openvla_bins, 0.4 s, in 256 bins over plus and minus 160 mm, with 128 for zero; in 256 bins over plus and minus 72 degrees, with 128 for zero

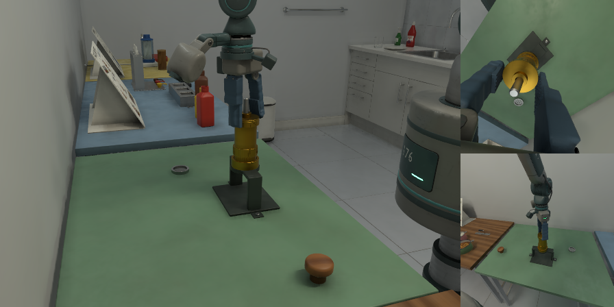R 15 -71 858, 0 94 35, -68 26 -69, 58. Base. Camera 443, 0 -93 -36

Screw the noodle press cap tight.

122 121 146 127 212 161 133 128 128 128
